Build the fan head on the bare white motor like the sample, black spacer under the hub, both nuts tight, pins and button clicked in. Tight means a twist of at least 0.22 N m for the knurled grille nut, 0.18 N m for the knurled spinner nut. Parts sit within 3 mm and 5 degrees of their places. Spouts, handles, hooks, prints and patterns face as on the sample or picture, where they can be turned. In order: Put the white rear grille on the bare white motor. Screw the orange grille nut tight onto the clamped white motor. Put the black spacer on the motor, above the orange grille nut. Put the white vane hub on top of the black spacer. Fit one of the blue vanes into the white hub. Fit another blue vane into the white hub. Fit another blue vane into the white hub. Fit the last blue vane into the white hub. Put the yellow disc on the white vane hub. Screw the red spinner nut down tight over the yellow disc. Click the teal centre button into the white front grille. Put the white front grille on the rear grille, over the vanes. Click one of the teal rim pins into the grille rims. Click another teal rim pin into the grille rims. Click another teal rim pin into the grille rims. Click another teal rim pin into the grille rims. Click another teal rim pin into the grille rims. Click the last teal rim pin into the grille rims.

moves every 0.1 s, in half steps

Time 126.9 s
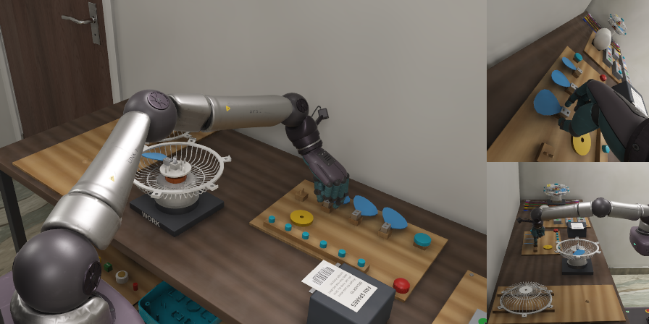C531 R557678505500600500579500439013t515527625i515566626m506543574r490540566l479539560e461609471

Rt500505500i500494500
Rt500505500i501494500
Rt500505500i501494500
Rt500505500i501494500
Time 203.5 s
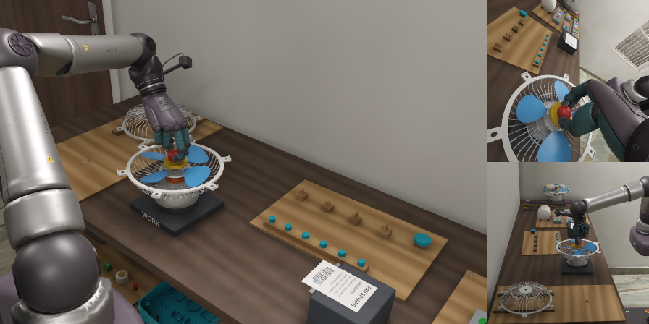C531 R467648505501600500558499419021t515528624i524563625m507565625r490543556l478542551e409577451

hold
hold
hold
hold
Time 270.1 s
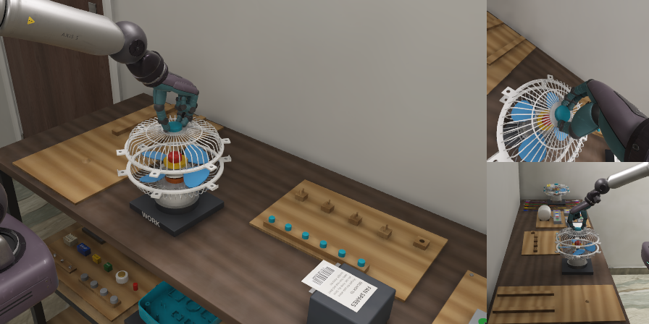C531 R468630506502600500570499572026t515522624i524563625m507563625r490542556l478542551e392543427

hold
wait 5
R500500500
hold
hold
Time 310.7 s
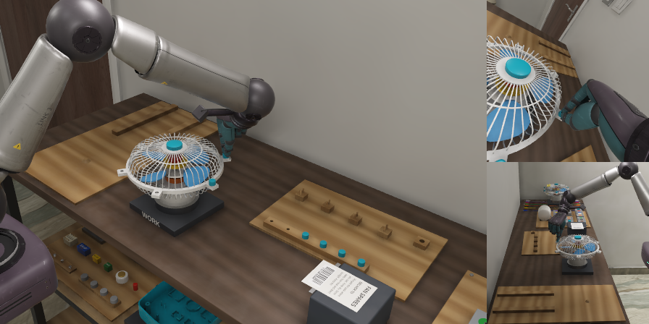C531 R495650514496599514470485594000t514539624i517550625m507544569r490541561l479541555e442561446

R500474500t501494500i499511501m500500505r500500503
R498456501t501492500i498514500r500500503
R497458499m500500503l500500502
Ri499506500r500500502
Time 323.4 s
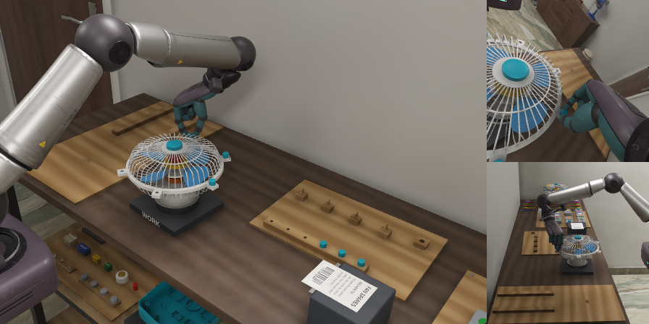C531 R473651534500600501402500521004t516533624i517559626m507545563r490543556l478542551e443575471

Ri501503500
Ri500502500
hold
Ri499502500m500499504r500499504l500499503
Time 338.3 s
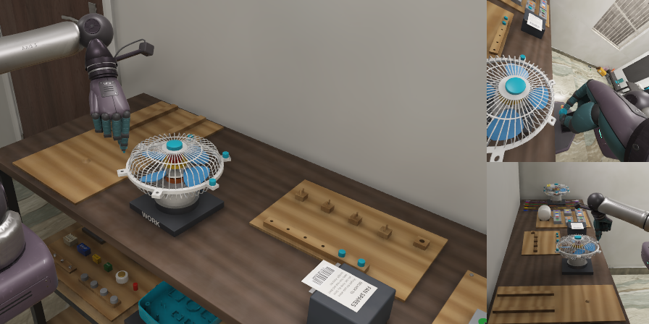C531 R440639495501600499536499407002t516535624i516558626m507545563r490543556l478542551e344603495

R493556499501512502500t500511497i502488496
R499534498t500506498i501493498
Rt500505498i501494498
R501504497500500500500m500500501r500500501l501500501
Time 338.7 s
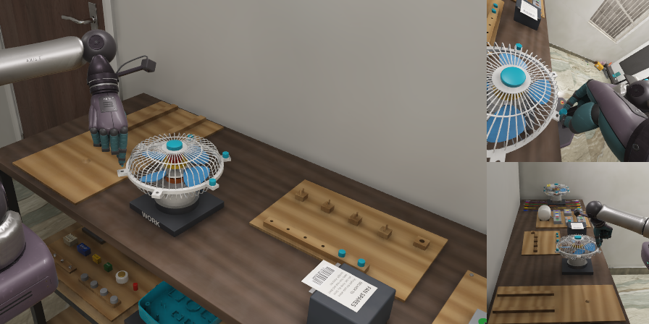C531 R439646495500600499531500405003t515534624i516559626m507545563r490543556l478542551e344607496

hold
Rm500499502
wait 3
R503500496
hold
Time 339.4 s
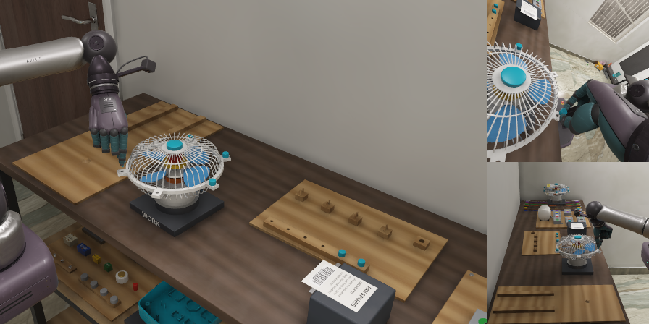C531 R439646495500600499531499405003t515534624i516559625m507544565r490543557l479542552e344607496

hold
hold
R496506497e496510500
R494510497e493514499
R494514497
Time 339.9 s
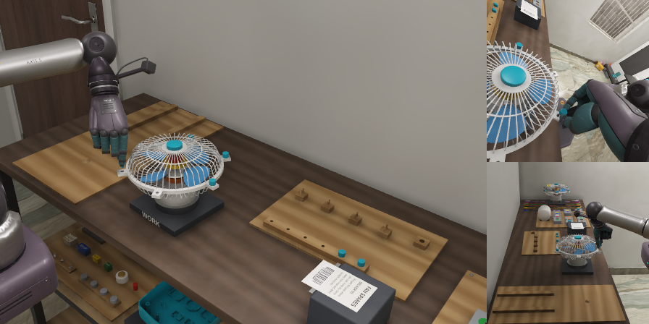C531 R439647495500600499531499405003t515534624i516559625m507544565r490543557l479542552e343608496

R498512496
hold
hold
hold
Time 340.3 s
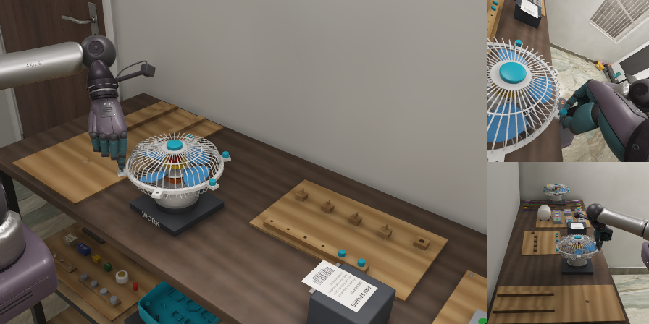C531 R438649495500600499531499405003t515534624i516559625m507544565r490543557l479542552e343609496

hold
R499504498
R499508498
R499512498
R499512498
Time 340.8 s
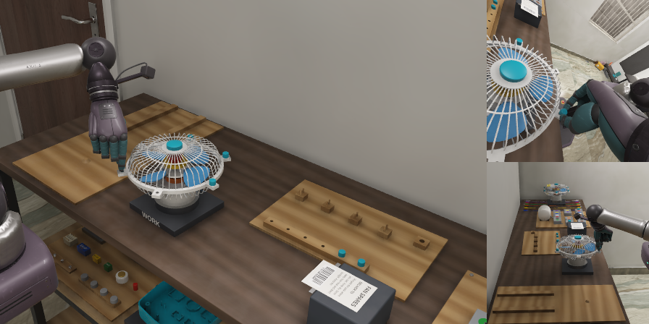C531 R438650495500600499531499405002t515534624i516559625m507544565r490543557l479542552e343609496

R499512498
R501512497t501507499i501493498
R501510497t501509498i501492497m500501499
Rt502510497i502490497m500501498r500500499l500500499
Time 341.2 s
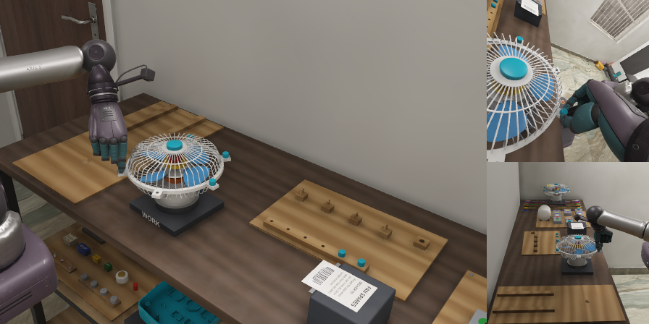C531 R438651495500600499531499405002t515534624i516558625m507544565r490543557l479542552e342610496

Rt502511496i502489496
Rt502513496i502488496
Ri502486495
Rr499501499
R501502497
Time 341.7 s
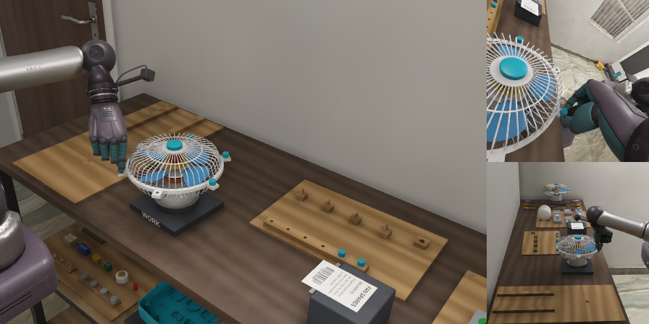C531 R438651495500600499531499405002t515535624i516558625m507545563r490542556l478542551e342610496

R501500497
R501498497
hold
hold
Rt501507498i501493498
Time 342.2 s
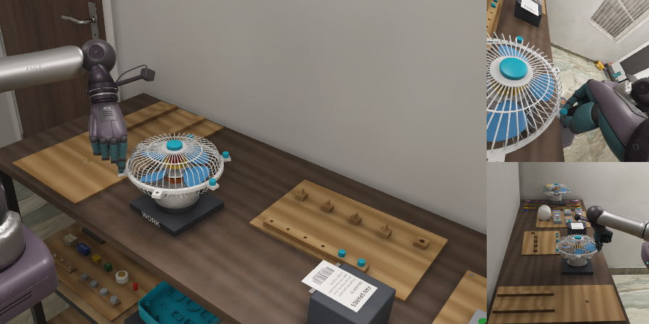C531 R438651495500600499531499405002t515534624i516558625m507545563r490543556l478542551e342610496

Rt500501500i500500501
Rt500498500i500502500
Rt500497500i500502499
R501500497
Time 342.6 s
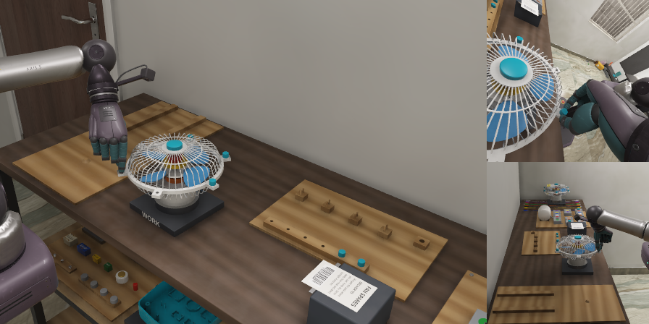C531 R438651495500600499531499405005t515532624i516560625m507545563r490543556l478542551e343610496

hold
R501492497t500501500i499501500m500500501r500500501
R501482497496500497500t500500501i499502500m500501503r500499502l500500503
R500474500488500495500t500499500m500500505r500498506l500499504
R500470504478500494500t500499500m500499504r500499504l501497504
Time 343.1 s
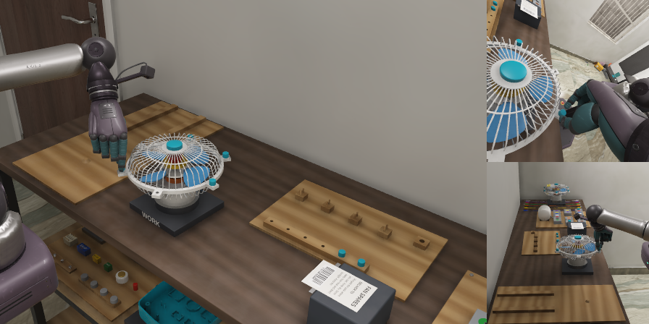C531 R438650495501600498531498405007t515531624i515563625m507545565r490542558l478542553e343610496

R500474504478500494500m500499503r501497504l501498504
R501484502484500495500m500498505r500498504l500500503
R502492499r500499503l500500503
Rr500500502
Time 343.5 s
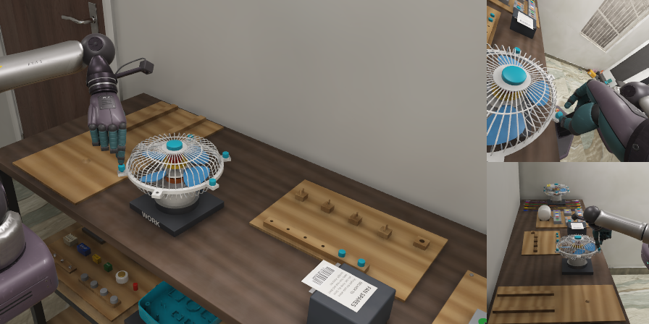C531 R438646496504599487531486406007t515531624i515563625m507543572r490539564l478540558e343612497

Rm499500502r500501502
Rm499501502l501500501
Rt500504500i500497500
Rm500501501
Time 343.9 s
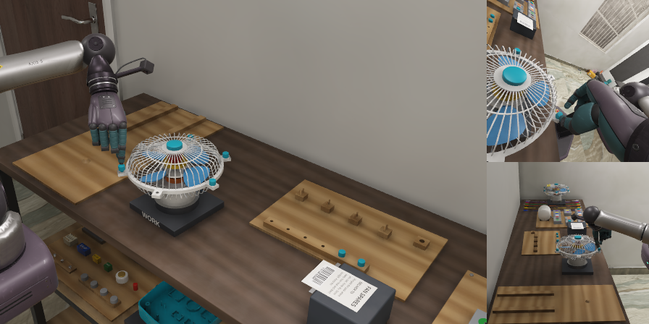C531 R438646496505599487531486406005t515533624i515562625m506543574r490540566l479539560e343612497

Rt500504500i500497500
Rt500504500i500496500
Rt500504500
Rt500504500i500496500
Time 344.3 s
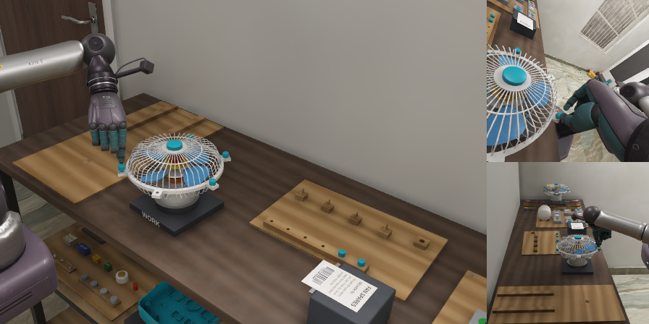C531 R438646496504599487531486406000t515537624i516558625m506544574r490540566l479539560e343612497

Rt500504500i501496500
Rt500504500i501496500
Rt500504500i501496500
Ri500496500
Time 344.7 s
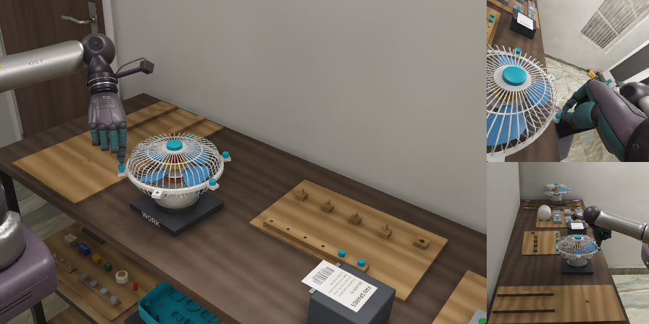C531 R438646496504599487531486406000t515541625i517554626m506544574r490540566l479539560e343612497

Rt500504499i500496499
Rt501511496i502489496m500500497r500500498l500500498
Rt501506498i501495498r500500497
Rm500500497r500500497l500500497
Rt500505499m500500497r500500497
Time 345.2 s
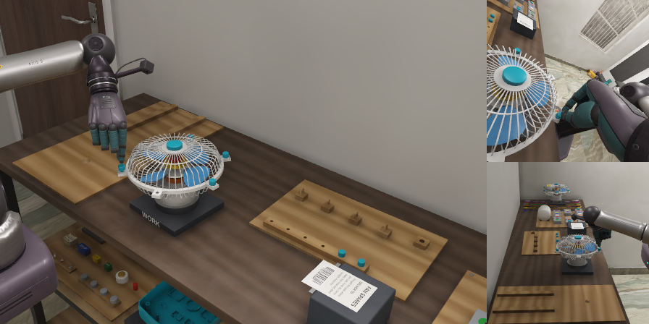C531 R438646496504599487531486406000t515542624i517553626m506544570r490540562l479539557e343612497

Rm500500497l500501498
Ri500496499r500501498l500501498
R501502497t501504498i501496499
R499506498
R499520498501500502500
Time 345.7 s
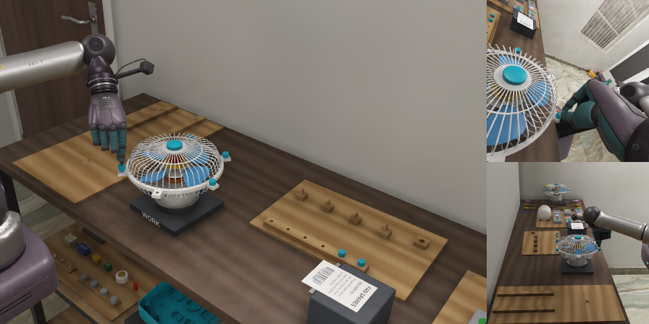C531 R438647496504599487531486406000t515542624i517553626m506544569r490541561l478540555e343613497

R500542500
R500548500
R500536500
Rt501509497i501490496
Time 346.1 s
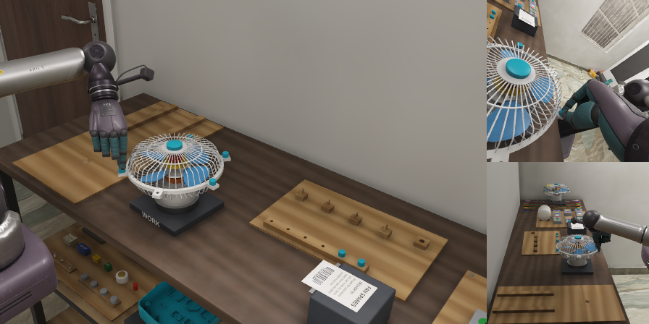C531 R438650496505599487531486406000t515544623i517554626m506544568r490541561l478540555e343614497

Rt502515495i503483493m500500498r500501499l501500499
Rt502516494i503482492m500500497r500501498l500501498
Ri501481492m500500497r500501497
R502520495m500500498
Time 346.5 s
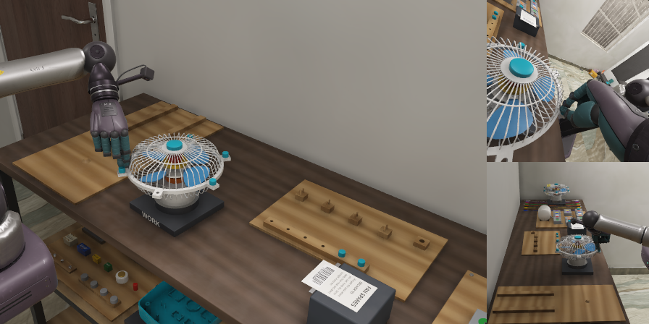C531 R439651497505599487531486406000t512548622i523550625m506544566r490542559l478541553e343614498

R498506488t504505498i496491495m500500501r500499501l501499501e498510501
R490490482t509492502i499504500m500498504r500500503l501498503
R493472483t507483503i498517503m500500507r500499504l501498505
R499456489500500500500t507484503i497519504m500500506
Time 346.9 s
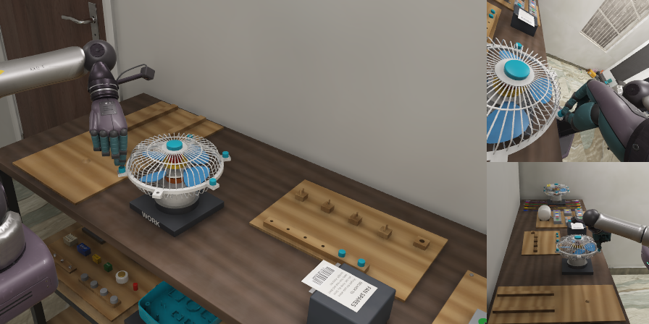C531 R438649496504599487531487406000t511539623i517554624m506543571r490541562l479539557e343614498

R502460495m500501505r500500502l500500504
R501474497r500500502l500500502
hold
Rr500500502
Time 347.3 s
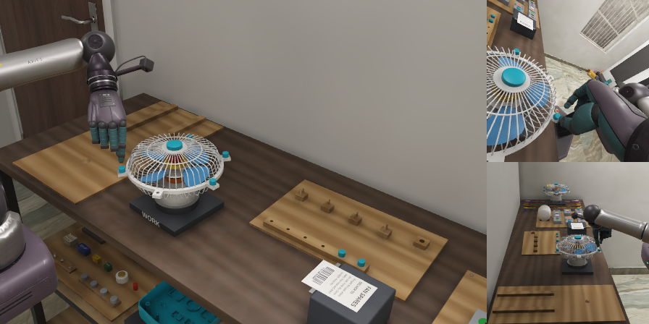C531 R438645496504599487531486406008t515531624i516563626m506544574r490541564l479539559e343612497

hold
R501500497r500500502
Rr500499501
hold
hold
R501500497
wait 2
R504484495500498500500t499497500i499503500
R511466494500496500500
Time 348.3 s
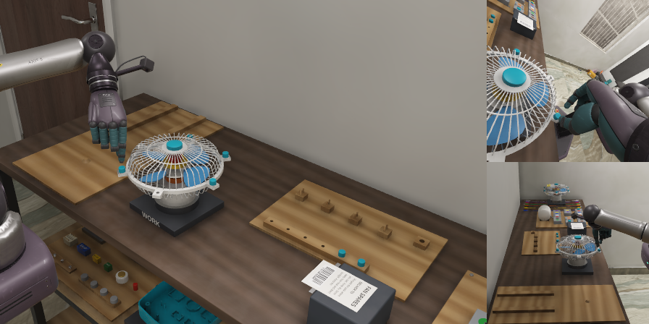C531 R439644496504599487531486406009t515530624i516564626m506544574r490540566l479539559e343611497

R530448488503494501500t500498500
R551442481503492501500
R582448471503490501500
R606460464503488501500e575462527
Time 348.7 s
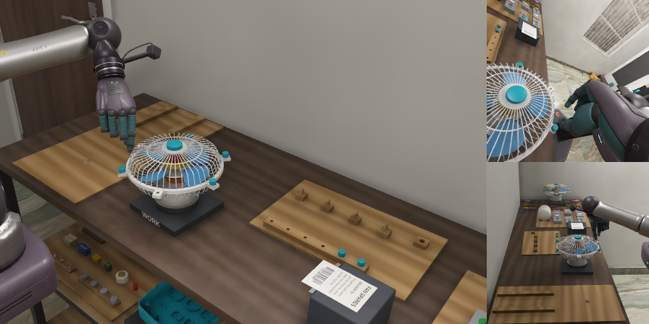C531 R446636494504599488535488407012t515528624i515566626m506544574r490540566l479539559e349605498

R623478457503486501500
R631492455503484501500
R634504453504482500500
R634512453504482500500
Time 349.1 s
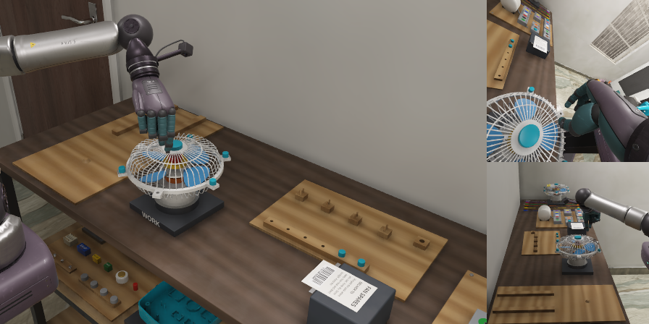C531 R464633488504599490542489410012t515528624i515566626m506544574r490540566l479539559e364599503

R634518453504482500500e605478517
R632524454504482500500e608484514
R632530454504482500500e612486509
R632534454504480500500e615486501
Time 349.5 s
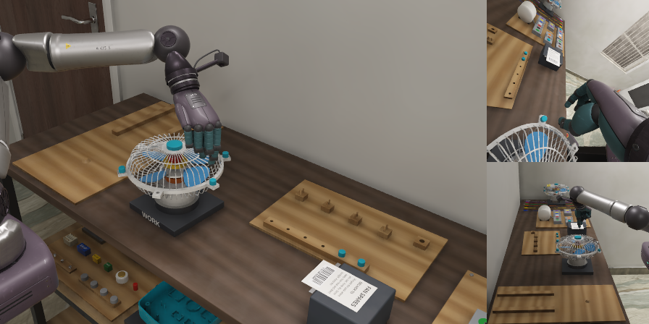C531 R489637481503600493552492415012t515528625i515566626m506544574r490540566l479539559e382595506

R631536455505480502500e618486494
R631540455505480502500e620492489
R629544456505482502500
R629546456504482500500
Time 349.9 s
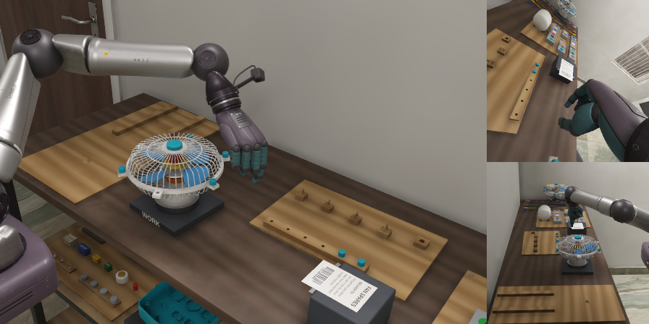C531 R508642475502600495560495420012t515528625i515566626m506544574r490540566l479539559e403593505

R627550457503482501500
R625554458503482501500
R625558458504482503500e621524463
R622560460505482502500e620530457
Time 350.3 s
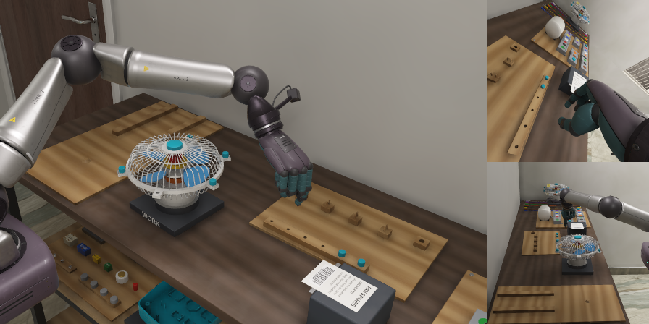C531 R532651468501600497569497428012t515528625i515566626m506544574r490540566l479539559e423595500

R618566462505484502500
R609568465504486500500
R593568469503488501500
R573564476503490501500
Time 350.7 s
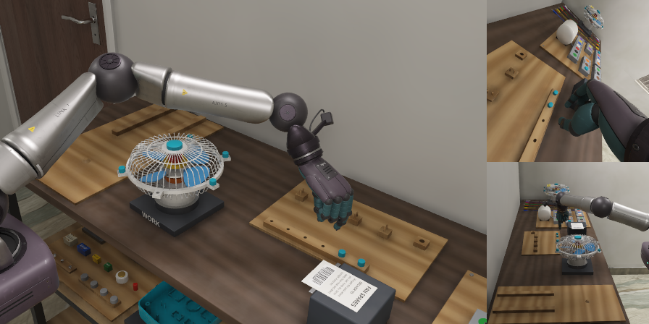C531 R549661462500600499574499433012t515528625i515566626m506544574r490540566l479539559e441601492

R550558484503492501500
R529548491502494499500
R513530495
hold
